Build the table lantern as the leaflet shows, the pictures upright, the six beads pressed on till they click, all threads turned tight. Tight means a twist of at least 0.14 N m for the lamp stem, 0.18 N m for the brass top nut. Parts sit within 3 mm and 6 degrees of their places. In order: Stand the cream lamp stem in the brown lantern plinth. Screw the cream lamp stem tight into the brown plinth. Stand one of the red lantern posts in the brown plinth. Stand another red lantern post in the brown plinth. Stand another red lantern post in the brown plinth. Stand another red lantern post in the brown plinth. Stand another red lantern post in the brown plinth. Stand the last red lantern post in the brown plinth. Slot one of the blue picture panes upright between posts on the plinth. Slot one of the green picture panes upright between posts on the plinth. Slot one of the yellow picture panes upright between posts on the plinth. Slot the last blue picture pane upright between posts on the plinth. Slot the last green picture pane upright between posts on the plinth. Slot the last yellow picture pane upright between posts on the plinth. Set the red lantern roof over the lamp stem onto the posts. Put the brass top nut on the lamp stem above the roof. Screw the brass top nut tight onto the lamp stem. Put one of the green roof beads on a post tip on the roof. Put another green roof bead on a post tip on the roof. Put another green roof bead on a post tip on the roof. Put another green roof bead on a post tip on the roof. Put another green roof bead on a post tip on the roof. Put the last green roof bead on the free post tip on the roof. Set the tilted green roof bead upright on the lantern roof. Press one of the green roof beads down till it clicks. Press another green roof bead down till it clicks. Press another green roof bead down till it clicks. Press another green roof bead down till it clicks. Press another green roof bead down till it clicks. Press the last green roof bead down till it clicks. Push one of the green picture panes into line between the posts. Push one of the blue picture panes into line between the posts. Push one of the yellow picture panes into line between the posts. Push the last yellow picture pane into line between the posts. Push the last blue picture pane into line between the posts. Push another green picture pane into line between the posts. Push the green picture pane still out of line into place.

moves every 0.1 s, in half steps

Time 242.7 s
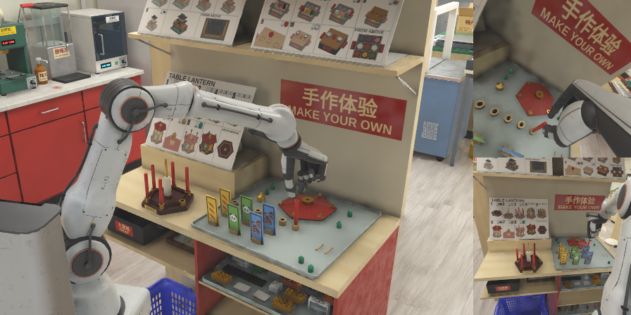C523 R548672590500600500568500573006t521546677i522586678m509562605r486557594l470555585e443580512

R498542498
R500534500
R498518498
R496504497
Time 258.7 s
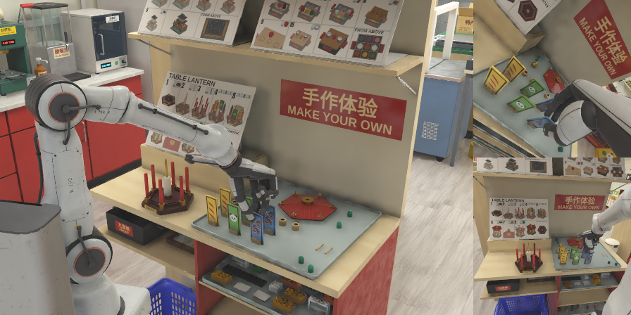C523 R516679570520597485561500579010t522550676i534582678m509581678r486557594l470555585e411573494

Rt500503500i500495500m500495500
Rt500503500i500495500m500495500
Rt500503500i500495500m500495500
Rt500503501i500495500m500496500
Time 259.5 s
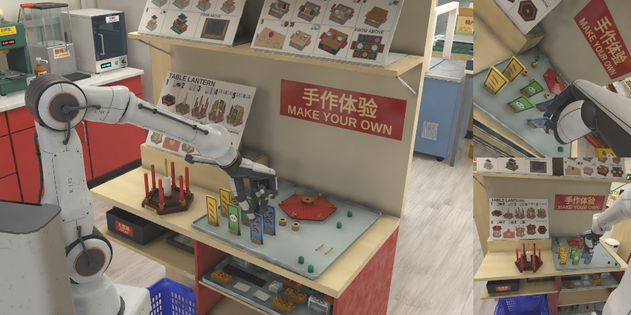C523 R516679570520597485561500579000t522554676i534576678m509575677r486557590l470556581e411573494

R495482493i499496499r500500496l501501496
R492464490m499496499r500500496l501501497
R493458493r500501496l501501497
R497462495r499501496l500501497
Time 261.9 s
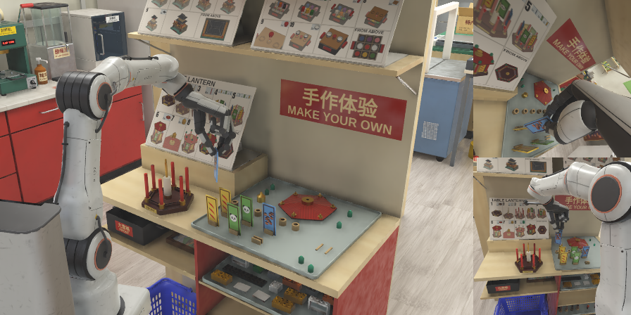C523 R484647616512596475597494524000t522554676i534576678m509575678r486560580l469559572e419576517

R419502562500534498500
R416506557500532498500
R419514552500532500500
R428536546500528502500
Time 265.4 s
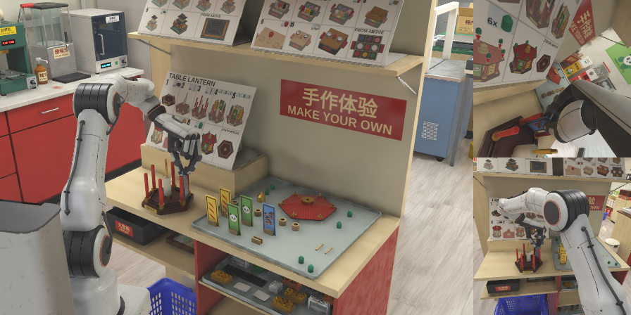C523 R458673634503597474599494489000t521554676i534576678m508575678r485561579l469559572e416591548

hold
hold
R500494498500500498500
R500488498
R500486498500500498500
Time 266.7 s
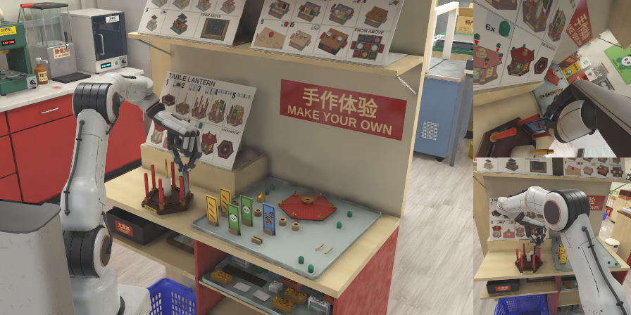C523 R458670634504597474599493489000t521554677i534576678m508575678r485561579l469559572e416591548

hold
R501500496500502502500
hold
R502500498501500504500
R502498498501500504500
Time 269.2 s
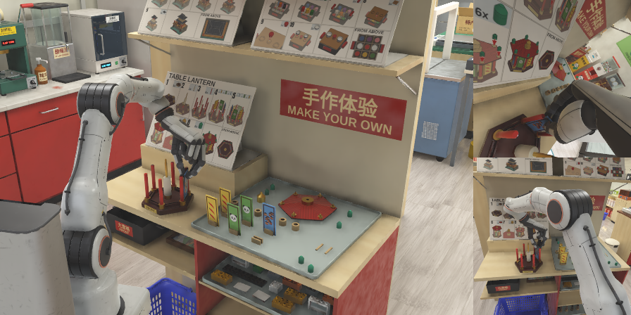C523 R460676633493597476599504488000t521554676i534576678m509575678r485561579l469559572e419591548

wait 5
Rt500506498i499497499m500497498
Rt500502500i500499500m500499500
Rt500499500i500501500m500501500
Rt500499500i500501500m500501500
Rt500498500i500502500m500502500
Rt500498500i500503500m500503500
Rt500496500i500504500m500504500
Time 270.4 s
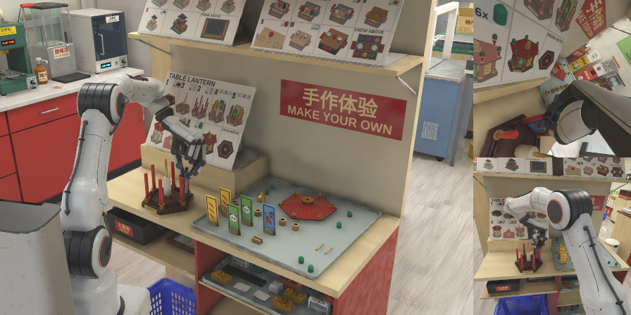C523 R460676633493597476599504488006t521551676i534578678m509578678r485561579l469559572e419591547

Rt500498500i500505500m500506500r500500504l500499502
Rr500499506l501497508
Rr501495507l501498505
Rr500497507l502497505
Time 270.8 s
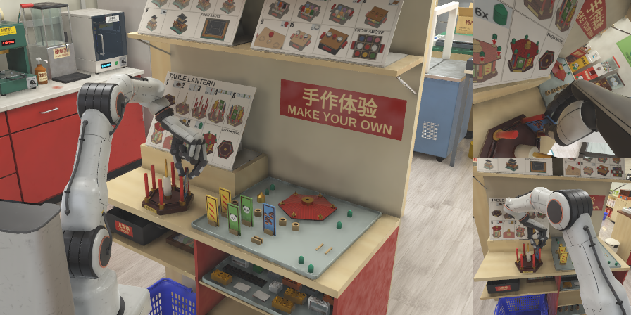C523 R460676633493597476599504488013t521549676i534583678m509584678r486559586l469557578e419591547

Rr500501505l501498504
Rr500501505
Rr500500503l500500503
hold
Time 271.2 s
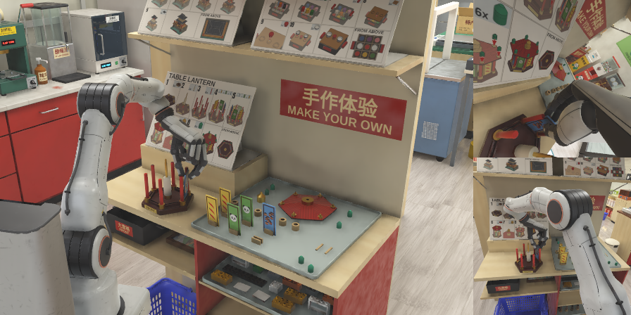C523 R460676633493597476599504488013t521549676i534583678m509584678r486558593l470555583e419591547

Rr500499501l500501502
R500492498r500499501
R500486498
R500482498
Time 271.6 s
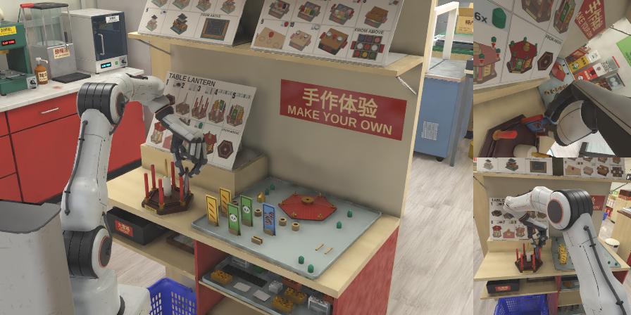C523 R460674633493597476599504488013t521549676i534583678m509584678r486557594l469556585e419591547

R500478498
R501464496
R506454491500496500500t500499500i500501500m500501500
R517462477500488500500
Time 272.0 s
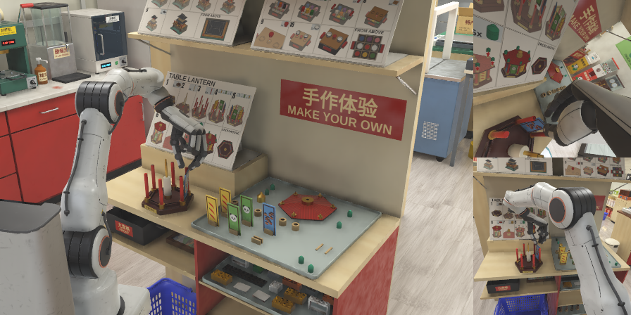C523 R461666632494597476599504490014t521549676i534584678m509584678r486557594l469556585e419589545

R530480461500478500500i500501500
R537494446500470500500
R542500439502466498500
R544502437502466498500
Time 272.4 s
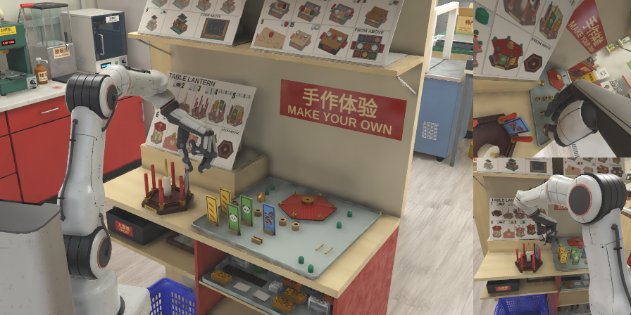C523 R470666621500597475599504514015t521548676i534584678m509585678r486557594l469556585e419581530

R544502437501466496500
R542502439501466496500
R542502437502466498500
R545502435502464498500
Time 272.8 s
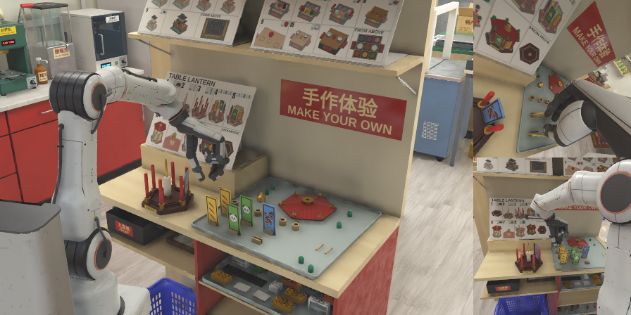C523 R480667607508597477592502540015t521548676i534584678m509585678r486557594l469556585e417575512

R544502437503464496500
R544502437503466496500
R544502437501466496500
R544500437501466496500
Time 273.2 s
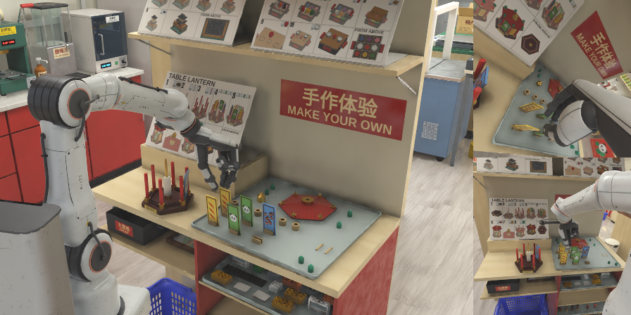C523 R490667594516597480577500563015t521548676i534584678m509585678r486557594l469556585e413573496

R544502439502466498500
R539502446502470498500
R533502455500476498500
R519506473500486498500
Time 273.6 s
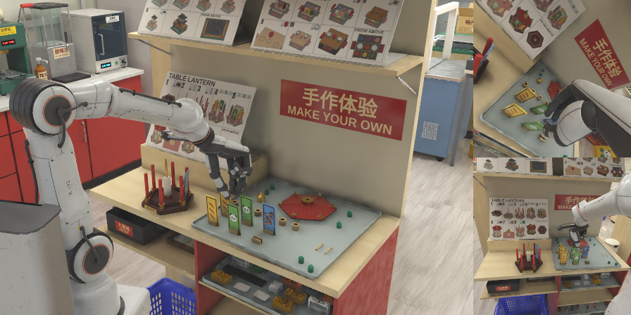C523 R498668584521597485562498578015t521548676i534584678m509585678r486557594l469556585e407574488

R509510485500494498500
R503508494500498500500
R502504498
R500502500
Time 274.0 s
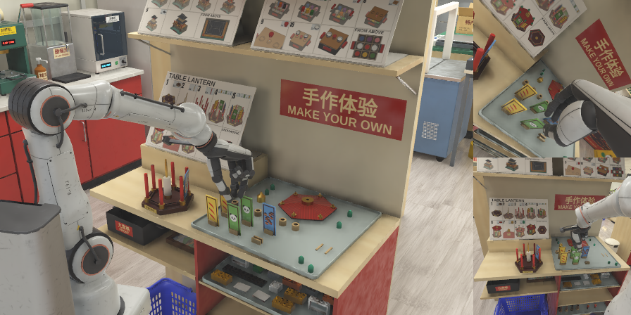C523 R499670583521597486561498579015t521548676i534584678m509585678r486557594l469556585e407574488

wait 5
R500500500
hold
hold
hold
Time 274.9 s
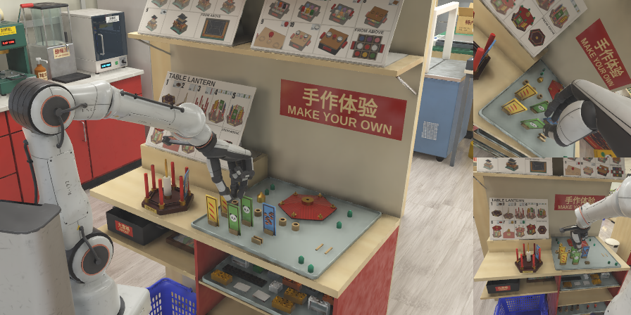C523 R499670583521597486561498579015t521548676i534584678m509585678r486557594l469556585e407574488

R498518500
R498536502
R498542500
R498536500
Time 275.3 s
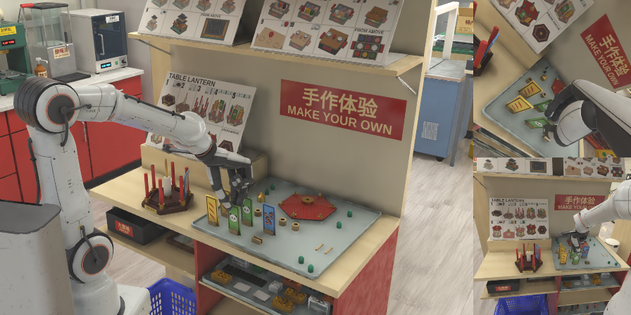C523 R499677583521597485561499579015t521548676i534584678m509585678r486557594l469556585e408574490

R500520500
hold
hold
R498498498t500502500i500497500m500497500
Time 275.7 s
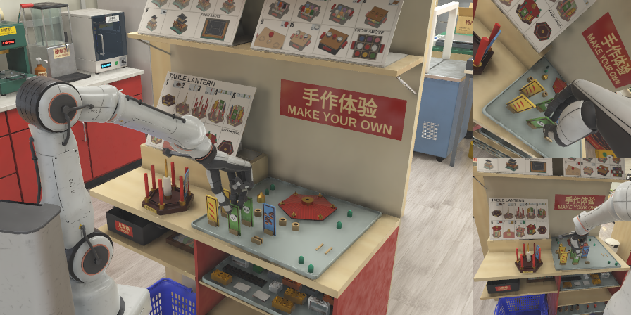C523 R499679583521597486561498579015t521548676i534584678m509585678r486557594l469556585e409573491

Rt500505500i500495500m500495500
Ri500495500m500495500
Rt500504500i500495500m500495500
Rt500504500i500495500m500495500
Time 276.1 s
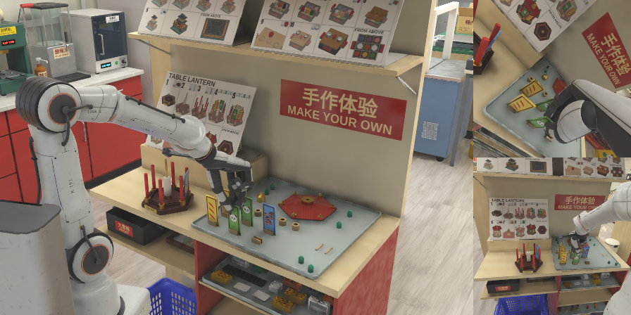C523 R499679583521597486561498579003t521553677i534578678m509578678r486557594l469556585e409573491

Rt500504500i500494500m500495500
Rt500502499i499499499m500499499
Rt501506497i499498498m500499498r500500498l501500498
Rt501510496i499497498m500497497r500500496l501501496
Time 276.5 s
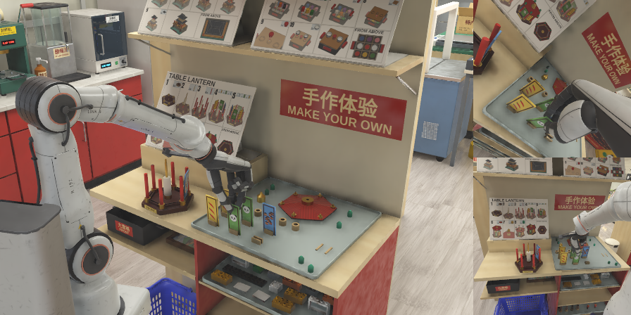C523 R499679583521597486561498579001t521555676i534577678m509577678r486557592l470556583e409573491

Rr500500496
R498496498t501508498r500500496l501501496
R495482495r500500496l501501497
R494466491r500501496l501501497
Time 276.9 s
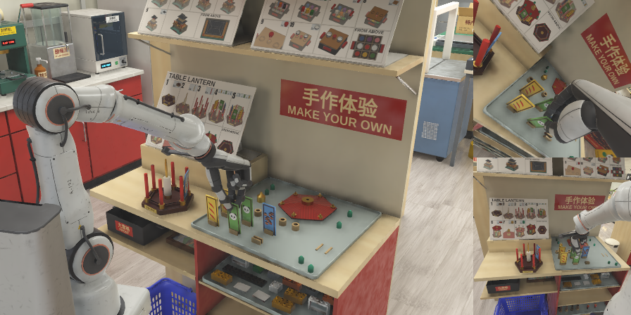C523 R498677582521597486561498579000t521555676i534577678m509577677r486557587l470557578e408574490

R494458491r500501496l500501497
R495460493
R498476498i499495499m499496499r499501496l500501497
hold
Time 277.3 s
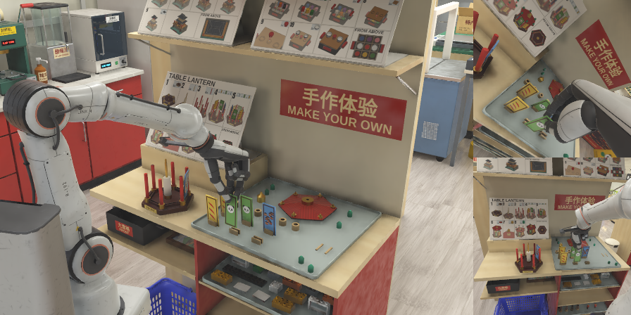C523 R497670581521597486561498579000t521556676i534577678m509577678r486558582l470559575e405574486

Ri499495498r499501497l500501497
hold
R500496500m500496498r500502498
R500478500
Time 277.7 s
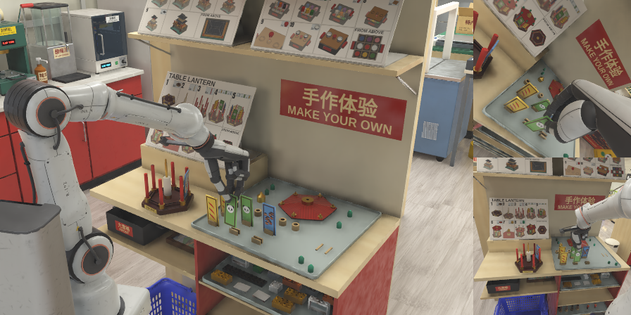C523 R497669581521597486561498579000t521555676i534576678m509577678r486560580l469559572e405574486

R498456502
R494430509
R486412520
R472416542
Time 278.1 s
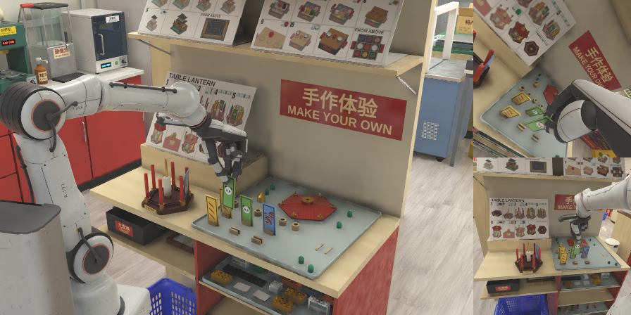C523 R495653584522597486561498579000t521555676i534576678m509577678r486560579l469559572e403575483

R458432563
R448456580
R441474589
R438484590
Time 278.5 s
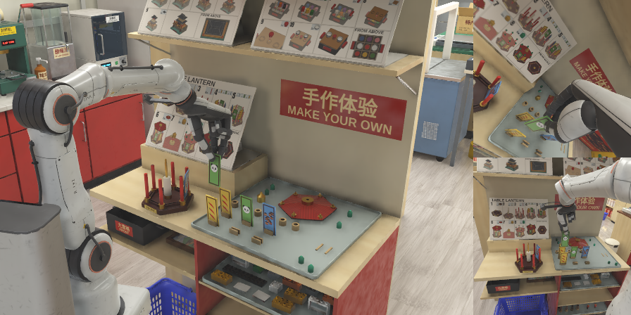C523 R483645602522597485561498579000t521555676i534576678m509577678r486560579l469559572e409574488

R439486588502500500500
R439488588
R438486590
R440486591
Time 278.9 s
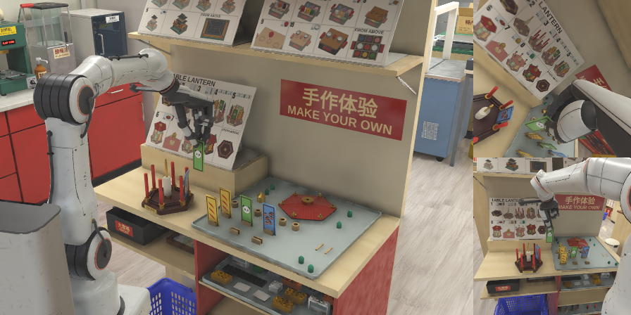C523 R469641622521597486562498579000t521555676i534576678m509577678r486560579l469559572e414573500

R441486587504500503500
R439486586
R441488585
R449508574
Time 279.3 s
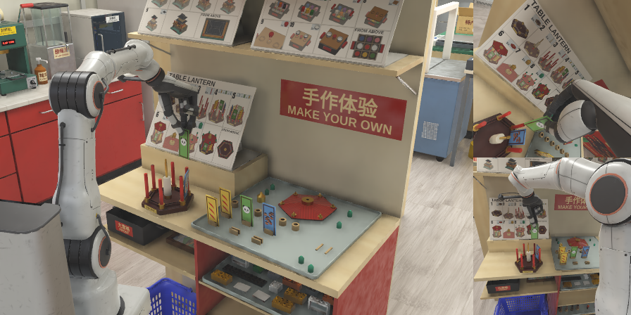C523 R456639641521597486562498579000t521555676i534576678m509577678r486560579l469559572e415576516

R461532558
R478566532
R492592509
R501602496
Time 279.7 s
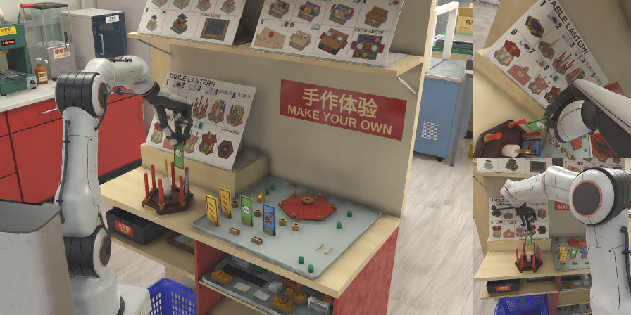C523 R451655648521597486562498579000t521555676i534576678m509577678r486560579l469559572e415579525

R503596494
R503574494
R501548494
R501524494
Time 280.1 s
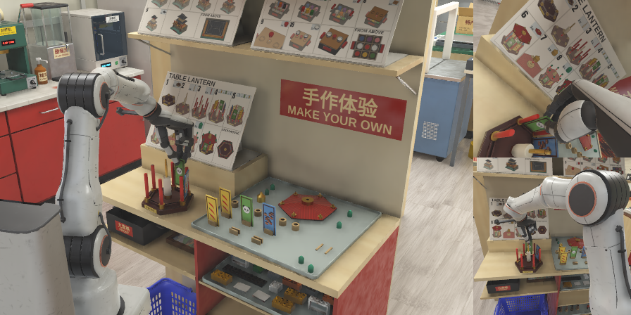C523 R451670648520597487562498579000t521555676i534576678m509577678r486560579l469559572e415580528

R500508498
hold
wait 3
R501496496
R503496494
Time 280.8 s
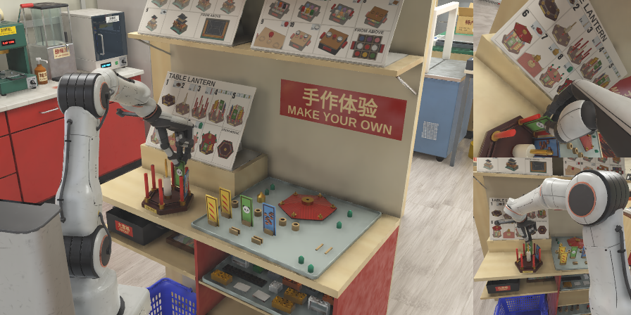C523 R451671648520597487562498579000t521555676i534576678m509577678r486560579l469559572e415580528

hold
hold
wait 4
R498498498
R498498498500502498500
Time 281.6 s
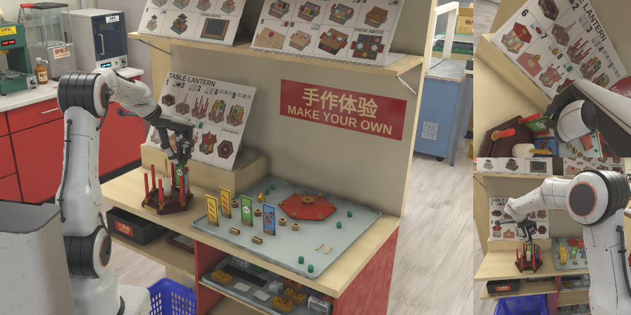C523 R452671648520597487562498579000t521555676i534576678m509577678r486560579l469559572e415580528

R498500498
R498502500498500498500
R498506500498500498500
R498506498
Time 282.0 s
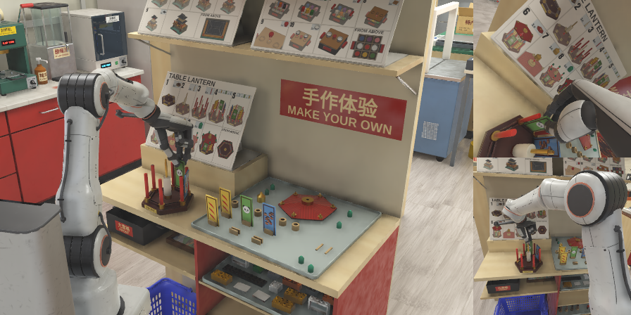C523 R451672648522597486562497578000t521555676i534576678m509577678r486560579l469559572e415580529

R501506496
R502506498
R502506500500500502500
R502502500498500502500
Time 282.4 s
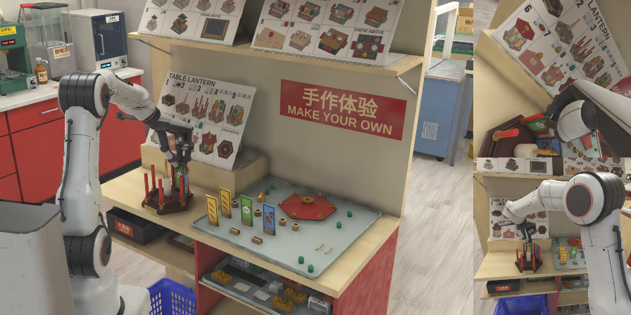C523 R451673648521597486562498578000t521555676i534576678m509577678r486560579l469559572e415580530

R502500500498500502500
R504502501497500504500
R504504501
R502502500498500502500
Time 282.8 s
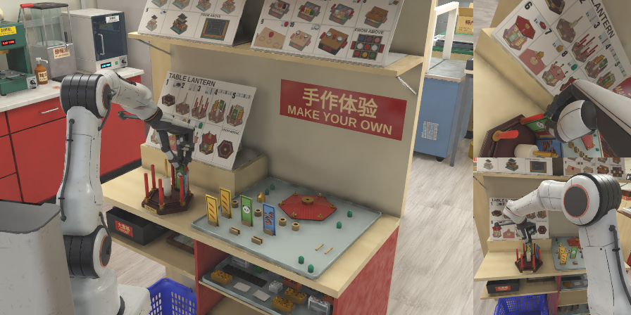C523 R452674649520597484562500578000t521555676i534576678m509577678r486560579l469559572e415581531

R502502498
R502506498
hold
R500502498
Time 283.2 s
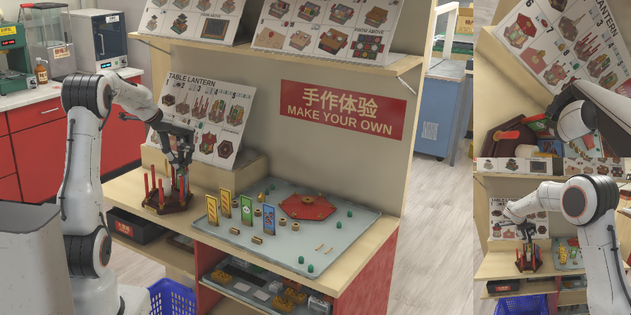C523 R452675649520597483562501578000t521555676i534576678m509577678r486560579l469559572e415582532

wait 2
Rt500504499i499498499m500498499
Rt501500500i500500501m500500501
Rt500499500i500501500m500501500
Rt500498500i500501500m500502500
Rt500498499i500502499m500502499
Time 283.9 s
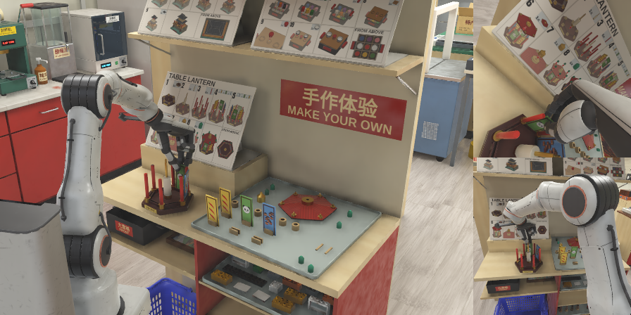C523 R452676649520597483562501578004t521553676i534578678m509579678r486560579l469559572e415582532

Rt500497500i500503500m500503500
Rt500497500i500505500m500504500r500499501l500499501
Rm500504500r500500505l500498505
Rr500499505l500498504
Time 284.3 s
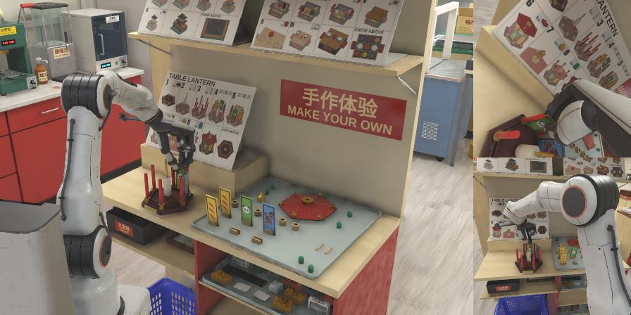C523 R452676649520597483562501578012t521550676i534583678m509583678r486559583l469558575e415582532

Rt500499501i500501500r500498509l501498507
Rr500498507l501500505
Rr500499506l500500504
Rl500500502
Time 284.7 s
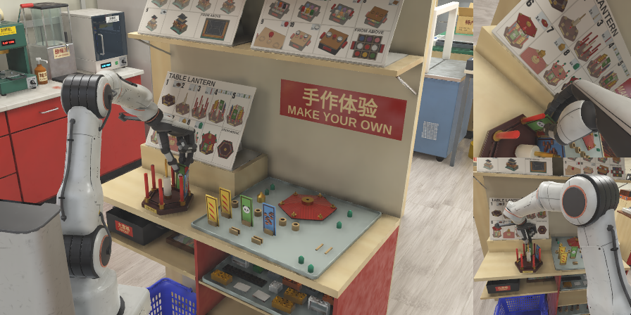C523 R452676649520597483562501578013t521549677i534583678m509584678r486557592l469557582e415582532

Rr500500503l500500502
Rl501500502
R500494498l501499501
R500488498l501499501
R500484498
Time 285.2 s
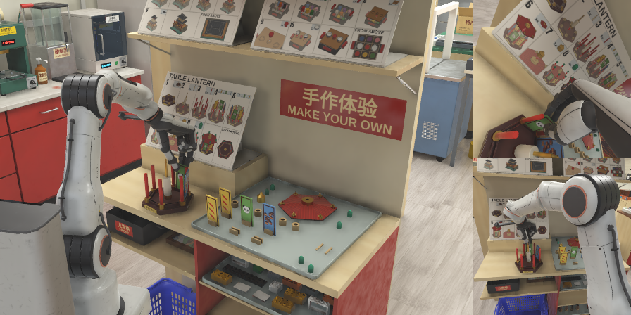C523 R452674649520597483562501578013t521549677i534583678m509584678r486557594l470556584e415581532

R500482498
R501472496500500502500l500500501
R503458494
R512456482t500499500i500501500m500501500
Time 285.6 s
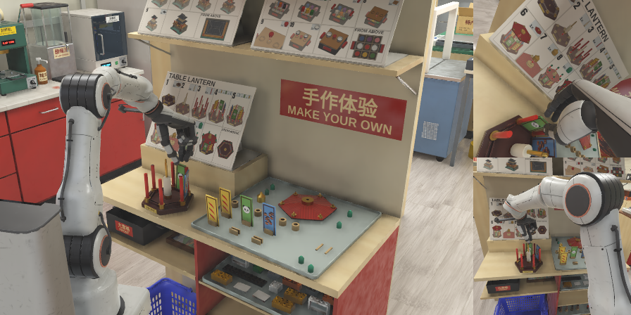C523 R452667648519597483562501578013t521549677i534583678m509584678r486557594l470556585e415581530

R522470459
R534488437i500501500
R543498421
R549502412500500498500
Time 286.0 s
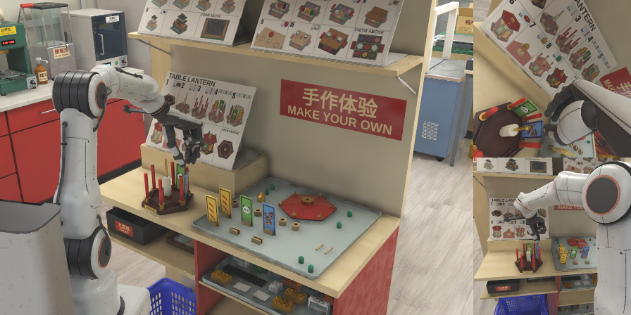C523 R460665634519597484562501578015t521548677i534584678m509585678r486557594l470556585e416577519

R549502412
R550504410
R547504411
R547504411500500500500
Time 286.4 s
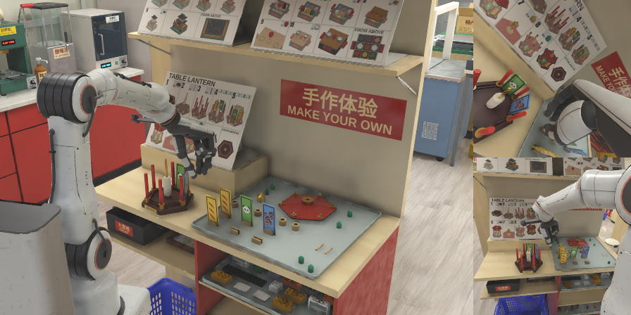C523 R471667614520597484562500579015t521548677i534584678m509585678r486557594l470556585e415574503

R550504410
R546504419
R537502432
R528504450498500498500
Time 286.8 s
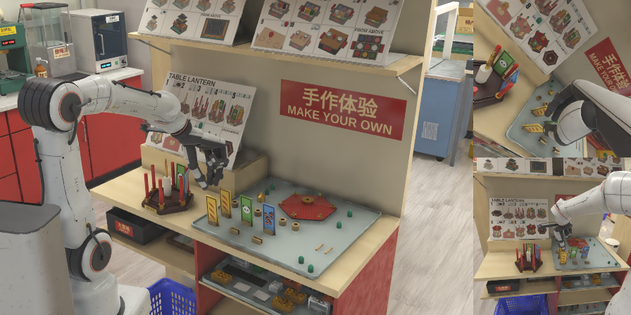C523 R481668598520597485562500579015t521548677i534584678m509585678r486557594l470556585e410573490

R513508474
R504512491498500500500
R503508496
hold
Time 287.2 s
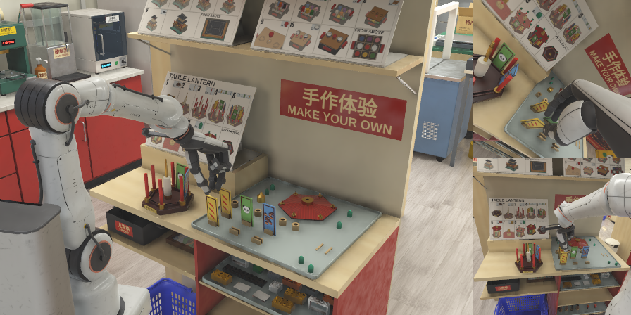C523 R482670596520597484562500579015t521548677i534584678m509585678r486557594l470556585e409574489

hold
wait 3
R500500500
R500502502
hold
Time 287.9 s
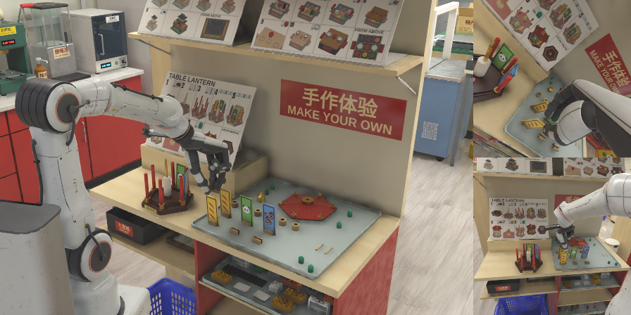C523 R482670596520597484562500579015t521548677i534584678m509585678r486557594l470556585e410574489

hold
hold
R498516498
R496534497
R498542500
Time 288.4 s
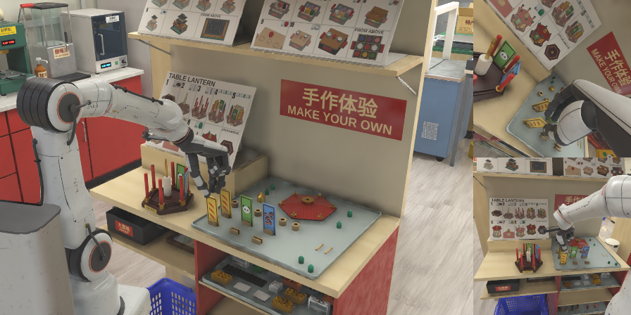C523 R482674596520597484562500579015t521548677i534584678m509585678r486557594l470556585e410573490

R500538500
R500522500
hold
hold
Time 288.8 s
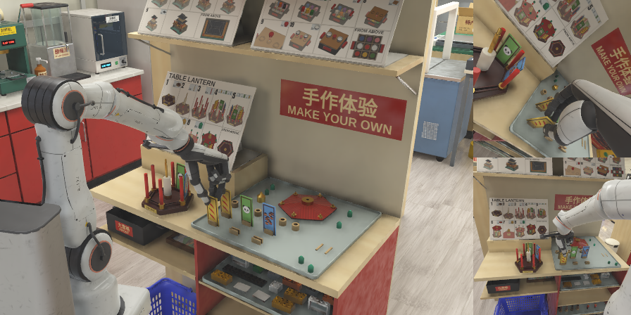C523 R482679596520597484562500579015t521548677i534584678m509585678r486557594l470556585e411573492

Rt501504500i500498500m500497500
Rt501506500i500495500m500495500
Rt500506500m500495500
Rt500506500i500495500m500495500
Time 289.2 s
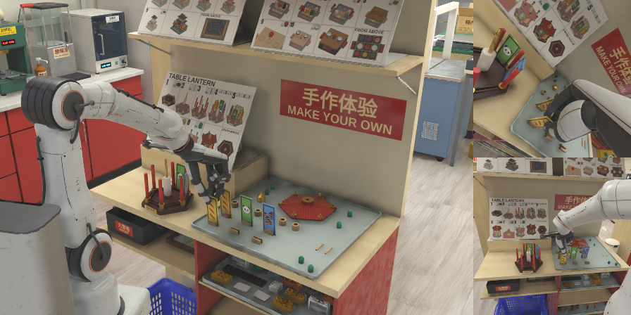C523 R482679596520597484562500579004t521554677i534580678m509579678r486557594l470556585e411573492

Rt500505500i500495500m500495500
R500500498t500501500i500495500m500498500
Rt500505498i499499499m500499499r500500499l500500499
Rt501509496i499498498m500498498r500500496l501500497
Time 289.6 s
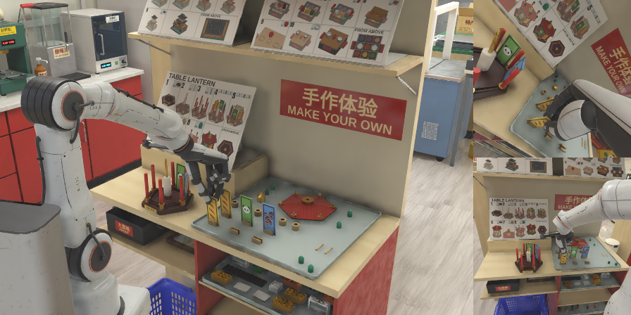C523 R482679596520597484562500579001t521556677i534578678m509578678r486557593l470556584e411573492

R498498498t501512496i499497498m500496498l501501496
R495482493r500500496l501501496
R494464491r500500496l501501496
R494456491m499495498r500500496
